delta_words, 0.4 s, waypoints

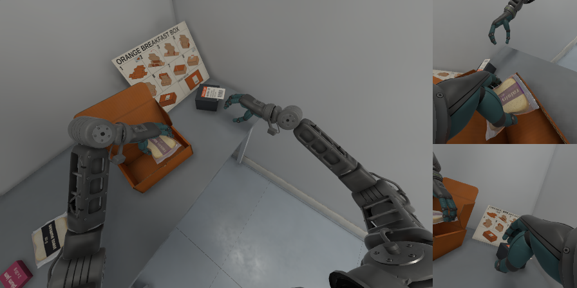R 62 492 426, -64 74 19, -54 -61 58, 50, tips 15 14 124, 21 79 125, 4 79 126, -13 80 121. L -225 508 281, -6 100 4, -71 -2 -70, 87, tips 20 -13 125, 21 -115 119, 4 -115 121, -12 -116 117. Base. Camera 1435, 0 87 49, 100 0 0

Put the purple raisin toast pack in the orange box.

R right 0 open 1t500500500i500500500m500500500r500501500 L left 2 down 1 away 8 tipaway 0 close 15t500495500i500502501m500501500r499501500 B500500500
